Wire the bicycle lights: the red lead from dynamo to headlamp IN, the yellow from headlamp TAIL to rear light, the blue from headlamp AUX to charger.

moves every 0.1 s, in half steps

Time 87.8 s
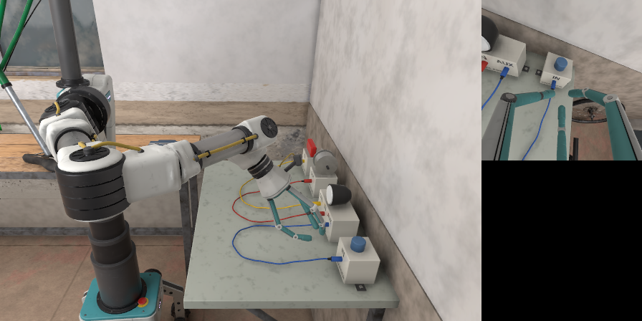C528 R551635415564574482474499403029t500479699i518511699m482510699e446567362

R484472503
hold
R496496502
hold
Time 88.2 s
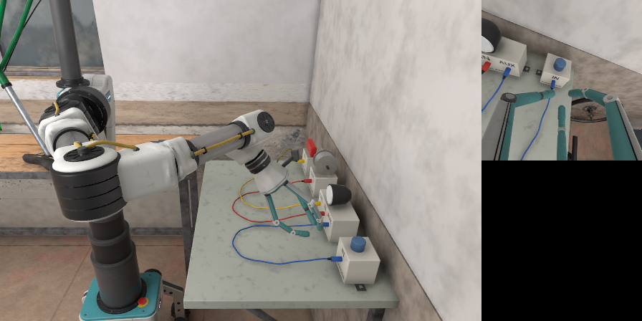C528 R549632415564575482474499403029t500479699i518511699m482510699e445566361

hold
hold
hold
hold
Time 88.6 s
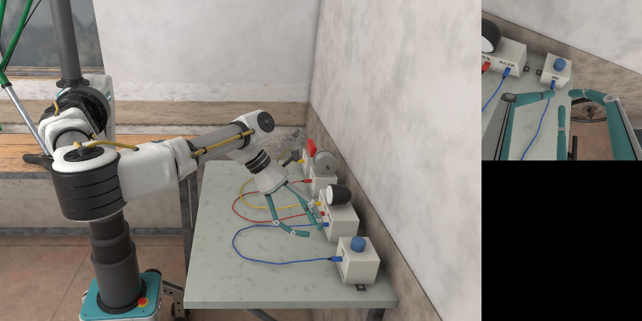C528 R549632415564575482474499403029t500479699i518511699m482510699e445566361

hold
hold
hold
hold
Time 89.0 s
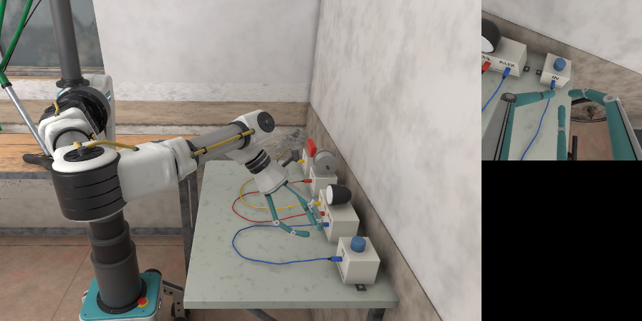C528 R549632415564575482474499403029t500479699i518511699m482510699e445566361

done
